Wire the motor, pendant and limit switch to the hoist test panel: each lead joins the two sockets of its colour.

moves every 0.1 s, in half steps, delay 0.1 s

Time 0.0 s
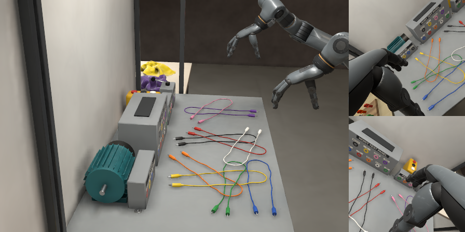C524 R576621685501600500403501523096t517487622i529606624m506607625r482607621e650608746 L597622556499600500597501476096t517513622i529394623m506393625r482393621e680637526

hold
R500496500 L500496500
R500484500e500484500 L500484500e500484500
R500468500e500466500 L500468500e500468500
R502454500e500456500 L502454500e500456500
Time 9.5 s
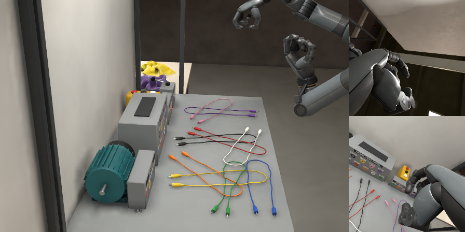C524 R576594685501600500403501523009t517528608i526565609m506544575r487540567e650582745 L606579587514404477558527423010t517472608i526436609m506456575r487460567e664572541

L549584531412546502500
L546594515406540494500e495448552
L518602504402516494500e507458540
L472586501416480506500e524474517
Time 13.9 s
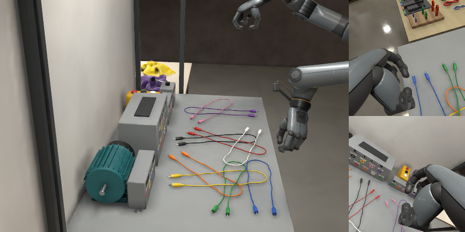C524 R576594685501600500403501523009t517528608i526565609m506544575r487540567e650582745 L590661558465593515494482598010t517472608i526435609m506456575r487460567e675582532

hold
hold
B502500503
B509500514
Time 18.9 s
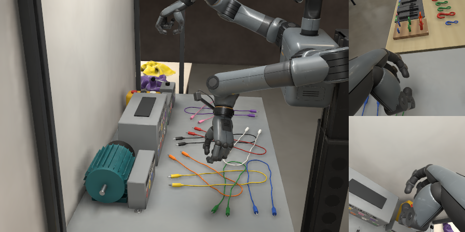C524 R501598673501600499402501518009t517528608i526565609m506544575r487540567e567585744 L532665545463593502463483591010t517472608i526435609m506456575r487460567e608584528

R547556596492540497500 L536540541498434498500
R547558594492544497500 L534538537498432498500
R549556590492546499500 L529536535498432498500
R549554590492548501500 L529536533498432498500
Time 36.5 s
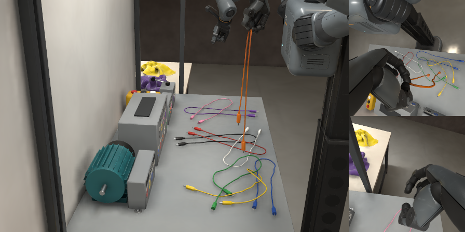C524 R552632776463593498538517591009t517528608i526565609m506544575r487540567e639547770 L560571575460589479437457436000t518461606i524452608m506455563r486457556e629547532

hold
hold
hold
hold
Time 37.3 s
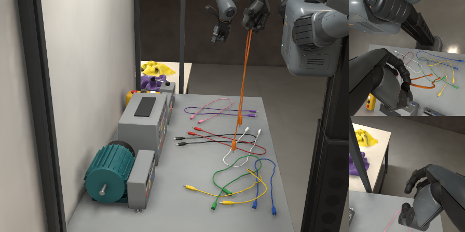C524 R552632776463593498538517591009t517528608i526565609m506544575r487540567e639547770 L560571575460589479437457436000t517461606i524452608m506455563r486457556e629547532

hold
hold
hold
hold
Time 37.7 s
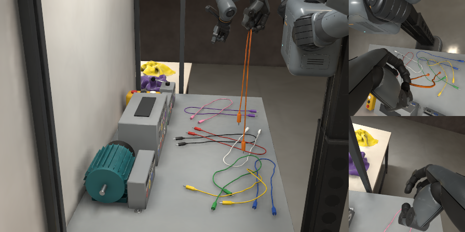C524 R552632776463593498538517591009t517528608i526565609m506544575r487540567e639547770 L560571575460589479437457436000t518461606i524452608m506455563r486457556e629547532

hold
hold
hold
hold
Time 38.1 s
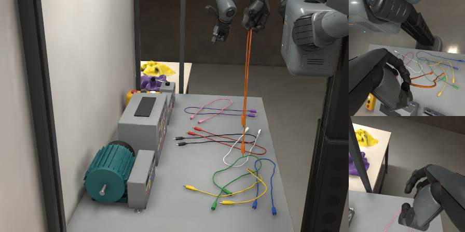C524 R552632776463593498538517591009t517528608i526565609m506544575r487540567e639547770 L560571575460589479437457436000t518461606i524452608m506455563r486457556e629547532

hold
hold
hold
hold
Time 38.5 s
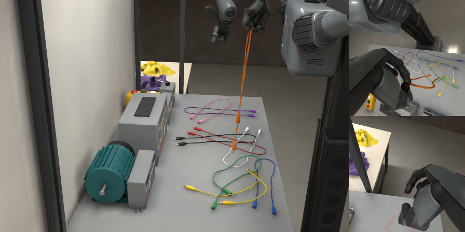C524 R552632776463593498538517591009t517528608i526565609m506544575r487540567e639547770 L560571575460589479437457436000t517461606i524452608m506455563r486457556e629547532

hold
hold
hold
hold
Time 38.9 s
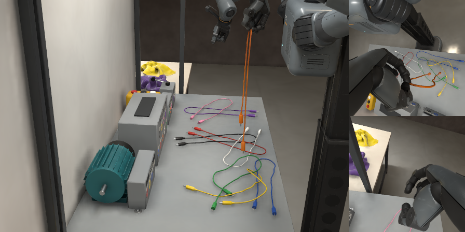C524 R552632776463593498538517591009t517528608i526565609m506544575r487540567e639547770 L560571575460589479437457436000t518461606i524452608m506455563r486457556e629547532

hold
hold
hold
hold
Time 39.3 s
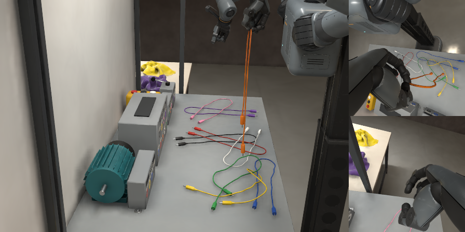C524 R552632776463593498538517591009t517528608i526565609m506544575r487540567e639547770 L560571575460589479437457436000t517461606i524452608m506455563r486457556e629547532

hold
hold
hold
hold
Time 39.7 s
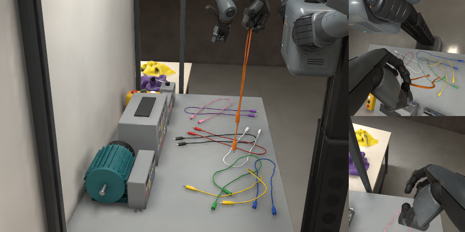C524 R552632776463593498538517591009t517528608i526565609m506544575r487540567e639547770 L560571575460589479437457436000t517461606i524452608m506455563r486457556e629547532

hold
hold
hold
hold
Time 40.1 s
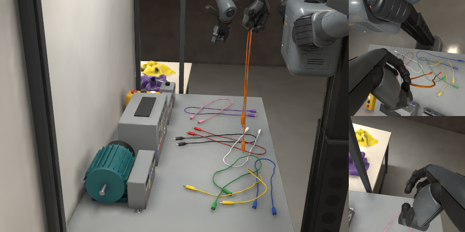C524 R552632776463593498538517591009t517528608i526565609m506544575r487540567e639547770 L560571575460589479437457436000t518461606i524452608m506455563r486457556e629547532

hold
hold
hold
hold
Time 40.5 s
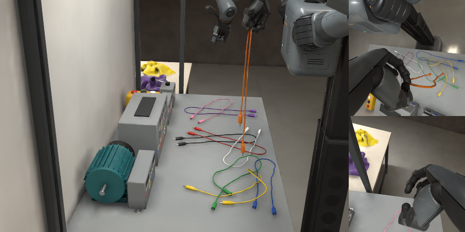C524 R552632776463593498538517591009t517528608i526565609m506544575r487540567e639547770 L560571575460589479437457436000t518461606i524452608m506455563r486457556e629547532

hold
hold
hold
hold
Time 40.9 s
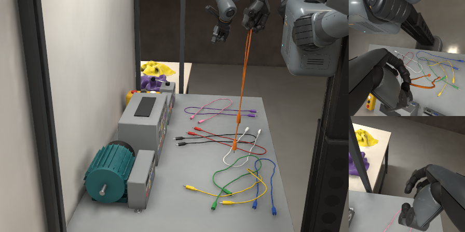C524 R552632776463593498538517591009t517528608i526565609m506544575r487540567e639547770 L560571575460589479437457436000t518461606i524452608m506455563r486457556e629547532

hold
hold
hold
L496500504
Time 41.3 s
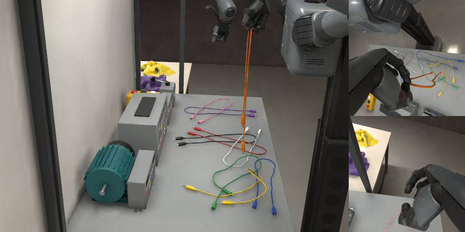C524 R552632776463593498538517591009t517528608i526565609m506544575r487540567e639547770 L560571575460589479437457436000t517461606i524452608m506455563r486457556e629547532

L480500520
L460500540
L443500554
L434500563
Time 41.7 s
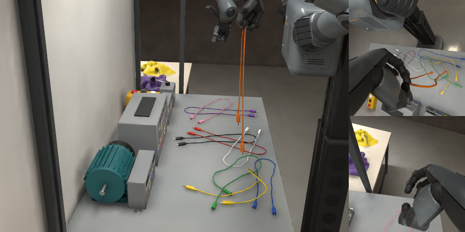C524 R552632776463593498538517591009t517528608i526565609m506544575r487540567e639547770 L552571582460589479437457436000t518461606i524452608m506455563r486457556e615548530

L432500565t503483491i499517487
L434500565t503484491i499516487e379522516
L438498564t503482490i498518485
L438498564500500502500t504480488i499520483
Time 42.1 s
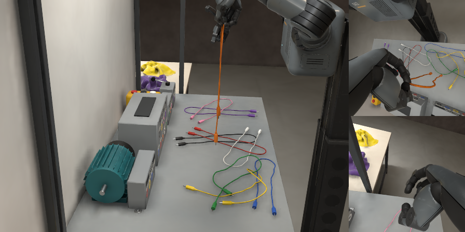C524 R552632776463593498538517591009t517528608i526565609m506544575r487540567e639546770 L539571594461590479436457436000t517461607i524452609m506455563r486457556e593552531

L438498564
L436498562
L436500562
L439500558
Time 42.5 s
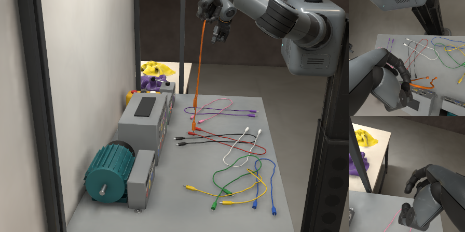C524 R552632776463593498538517591009t517528608i526565609m506544575r487540567e639546770 L524571610461590479437457435000t517461607i524452609m506455563r486457556e568555544

L452500547
L469498531
L485498513
L496498502t503483490i499517486
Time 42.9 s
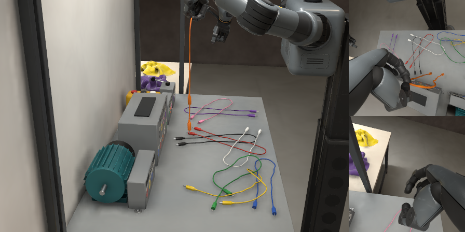C524 R552632776464593498538517591009t517528608i526565609m506544575r487540567e639546770 L516571618461590479437457436000t517461607i524452609m506455563r486457556e561555551

Lt502487493i499513489m500499499r500499499
Lt501491496i499510493
hold
L500500500m500501501r500501500
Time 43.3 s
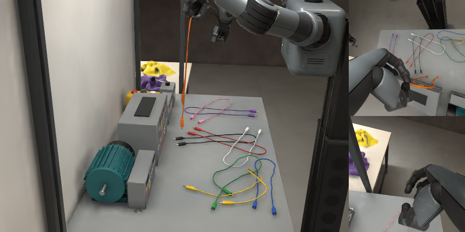C524 R552632776463593498538517591009t517528608i526565609m506544575r487540567e639546770 L516570618460589480437457436000t517461607i524452609m506454562r486456555e560555552

Li499510492
hold
Lr500500501
R500506500e500506500 L500506498e502502500
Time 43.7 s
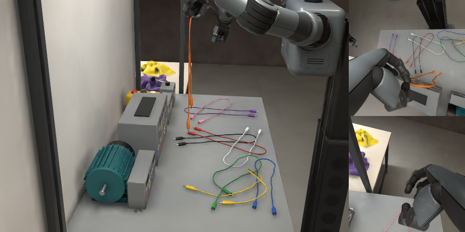C524 R552632776463593498538517591009t517528608i526565609m506544575r487540567e639546770 L516570618460589480437457436000t517461607i524452609m506455563r486457556e560555552

R500518500e500518500 L500518500e502514500
R500532500e500532500 L500532500e502530500
R500544500e498540500 L500544500e500542498
R500552500e496544502 L500552500e502546496
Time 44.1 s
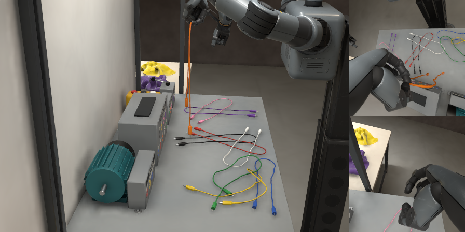C524 R552637776463593498538517591009t517528608i526565609m506544575r487540567e638550770 L516576617460589480437457436000t517461607i524452609m506455563r486457556e561558551

R500548500e496544502 L500548500e502542498
R500540498e500540500 L500540500e500540500
R500536500e500540500 L502536500e500540502
R502540500e500540500 L502538500e500540500
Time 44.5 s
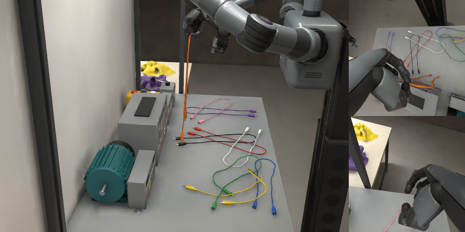C524 R552647776463593498538517591009t517528608i526565609m506544575r487540567e638560771 L516586618460589480437457436000t517461607i524452609m506455563r486457556e561567551

R502540500e500538500 L500538500e500538500
R500538500e500538500 L500536500e500538500
R500536500e500538500 L500536500e500538500
R500534500e500538500 L500536500e500536500
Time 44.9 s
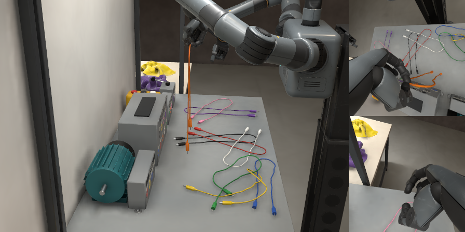C524 R552656776463593498538517591009t517528608i526565609m506544575r487540567e638568771 L516594618460589480437457436000t517461607i524452609m506455563r486457556e561576551

R500532498e502536498 L500532500e500534502
R500524500e504532496 L500522500e498532504
Re504518498 L500510500
R500500500
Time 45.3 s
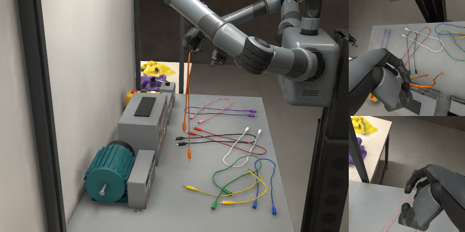C524 R552662776463593498538517591009t517528608i526565609m506544575r487540567e638576770 L516601618460589480437457436000t517461607i524452609m506455563r486457556e561584552

L502500500
hold
hold
hold
